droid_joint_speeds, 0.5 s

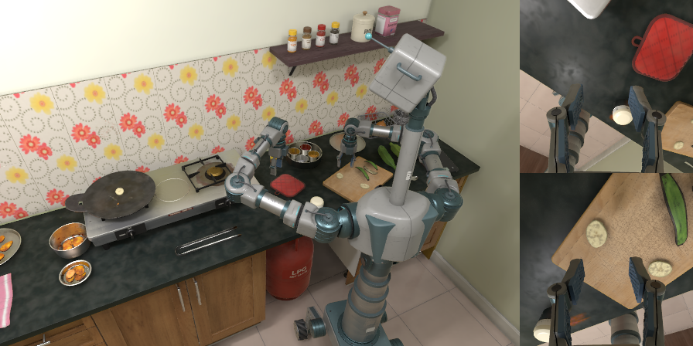R joints 102 23 -96 81 -82 88 -106, 559 -82 951, 0 0 -100, -27 -96 0, 52. L joints 107 57 -81 104 101 -108 100, 466 300 1066, 0 1 -100, 78 -63 -1, 52. Torso joints 308. Base. Camera -793 649 2121, 75 -16 -64, -22 -98 0

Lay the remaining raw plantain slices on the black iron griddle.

[-0.16, -0.10, -0.06, -0.17, -0.09, -0.14, 0.16, 0.46, -0.02, -0.24, 0.01, 0.01, 0.02, 0.04, 0.29, 0.45, 0.000, 0.000, 0.000, 0.000]
